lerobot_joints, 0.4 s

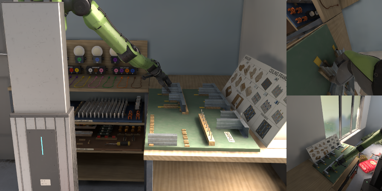R joints 17 38 45 -34 -3, 462 -639 48, -21 -57 -79, 97 -24 -8, 12, tips 15 32 124, 25 58 125, 6 59 125, -10 43 57. Torso joints 890. Base. Camera -1486 -431 579, 96 -2 -28, -2 -100 0
{"j1.pos": 17.0, "j2.pos": 37.9, "j3.pos": 45.2, "j4.pos": -33.7, "j5.pos": -2.5, "grip.pos": 12, "thumb_x.pos": 15.4, "thumb_y.pos": 32.2, "thumb_z.pos": 124.2, "index_x.pos": 25.0, "index_y.pos": 58.4, "index_z.pos": 125.1, "middle_x.pos": 6.4, "middle_y.pos": 59.0, "middle_z.pos": 125.1, "ring_x.pos": -10.0, "ring_y.pos": 42.6, "ring_z.pos": 57.1, "t1.pos": 889.7, "forward.pos": 0.0, "left.pos": 0.0, "turn_left.pos": 0.0}

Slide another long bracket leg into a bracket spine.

{"j1.pos": 18.2, "j2.pos": 37.6, "j3.pos": 44.0, "j4.pos": -33.4, "j5.pos": -3.3, "grip.pos": 35, "thumb_x.pos": 15.3, "thumb_y.pos": 23.0, "thumb_z.pos": 124.0, "index_x.pos": 23.7, "index_y.pos": 72.8, "index_z.pos": 125.6, "middle_x.pos": 6.4, "middle_y.pos": 70.4, "middle_z.pos": 124.7, "ring_x.pos": -9.9, "ring_y.pos": 40.0, "ring_z.pos": 64.8, "t1.pos": 889.7, "forward.pos": 0.0, "left.pos": 0.0, "turn_left.pos": 0.0}
